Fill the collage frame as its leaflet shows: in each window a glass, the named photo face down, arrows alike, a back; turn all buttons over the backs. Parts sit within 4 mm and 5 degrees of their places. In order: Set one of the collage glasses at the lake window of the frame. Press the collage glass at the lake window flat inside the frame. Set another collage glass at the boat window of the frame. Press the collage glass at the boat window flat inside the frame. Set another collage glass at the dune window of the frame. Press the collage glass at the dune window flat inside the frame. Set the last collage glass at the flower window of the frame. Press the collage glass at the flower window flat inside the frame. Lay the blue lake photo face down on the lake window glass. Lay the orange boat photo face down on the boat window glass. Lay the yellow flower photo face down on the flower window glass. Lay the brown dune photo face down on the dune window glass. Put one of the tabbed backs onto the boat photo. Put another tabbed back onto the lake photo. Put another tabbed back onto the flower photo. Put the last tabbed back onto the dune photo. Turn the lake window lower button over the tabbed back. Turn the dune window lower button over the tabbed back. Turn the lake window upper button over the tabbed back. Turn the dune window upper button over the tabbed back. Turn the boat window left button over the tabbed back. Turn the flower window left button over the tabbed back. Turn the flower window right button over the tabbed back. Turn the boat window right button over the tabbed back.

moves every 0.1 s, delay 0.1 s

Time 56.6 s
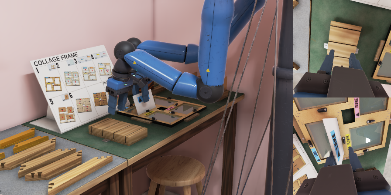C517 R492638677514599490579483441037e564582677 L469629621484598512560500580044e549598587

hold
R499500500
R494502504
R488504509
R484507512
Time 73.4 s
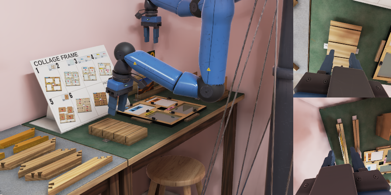C517 R504596791500600500580500440046e558546733 L469631621484598512560500580044e550598587

R500511500e500517500 L500511500e499518501
hold
L500501500
hold
hold
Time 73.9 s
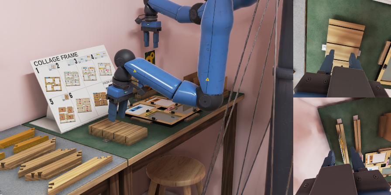C517 R503601791500600500580500440046e558552733 L469636621484598512560500580044e549605587

hold
R502508502501500500496
R504516505501501500492
R504524505
R502528504500500500496
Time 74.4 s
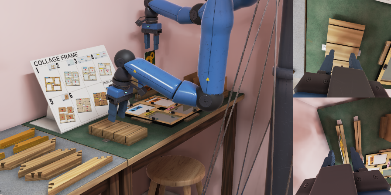C517 R504605792500600500580500440040e559553733 L469637621484598512560500580044e549605587

R501525501
R500516500500500501464
R500508500
R500503500
R500501500
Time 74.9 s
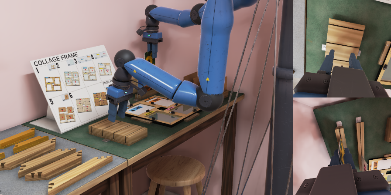C517 R505616793500600500580500440008e559553734 L469637621484598512560500580044e549605587

hold
hold
R500499500 L500498500
R500494500e500494499 L500493500e501494500
R500486500e500485500 L500486500e501485500
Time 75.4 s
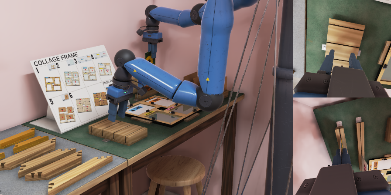C517 R505615793500600500580500440006e559553734 L469636621484598512560500580044e549605587

R500478500e500479500 L500479500e501480500
R501473499e500480499 L501474499e499479500
R501473499e500480499 L501473499e499479500
R500477500e500479500 L500477500e500479500
R500480500e499478500 L500480500e500480500
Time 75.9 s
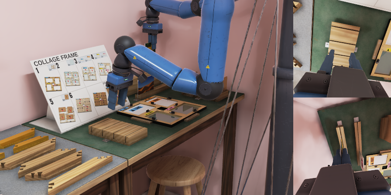C517 R505603793500600500580500440006e559544734 L469623621484598512560500580044e549595587

R500480500e499479500 L500480500e500480500
R500480500e500480500 L500481500e501480500
R500479500e500480500 L500480500e500480500
R500479499e500480500 L500479500e500480500
R500480500e500480500 L500480500e501480500
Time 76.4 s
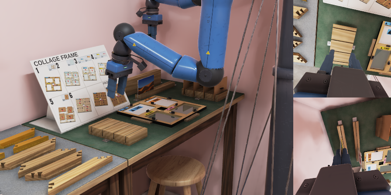C517 R505592793500600500580500440006e559532734 L469612621484598512560500580044e548584587

R500485500e500480500 L500485500e503480499
R501491500e500484500 L500491500e503485499
hold
hold
L500500500
